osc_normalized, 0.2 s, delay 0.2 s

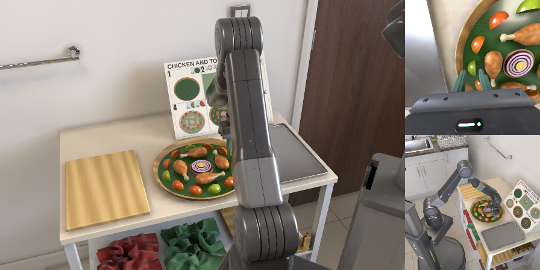R 340 -465 52, 0 0 -100, 65 76 0, 29. Base. Camera -109 560 866, 41 -72 -56, -87 -49 -1

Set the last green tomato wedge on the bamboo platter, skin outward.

[0.032, 0.137, 0.254, 0.000, 0.000, 0.000, -0.26, 0.000, 0.000, 0.000]
